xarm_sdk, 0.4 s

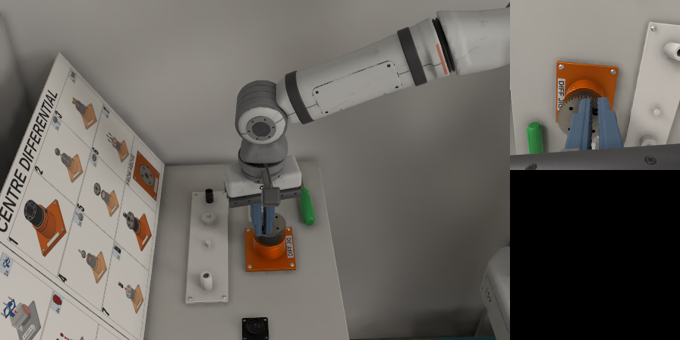R 593 -15 78, 0 0 -100, 98 21 1, 6. Base. Camera 595 675 794, 1 -76 -65, -100 0 -2
arm.set_servo_cartesian([593.3, -15.5, 78.1, 179.7, 0.0, 102.3])
arm.set_gripper_position(47)
base.move(0.0, 0.0, 0.0)

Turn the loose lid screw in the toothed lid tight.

arm.set_servo_cartesian([597.6, -16.2, 78.9, 179.8, 0.0, 60.7])
arm.set_gripper_position(0)
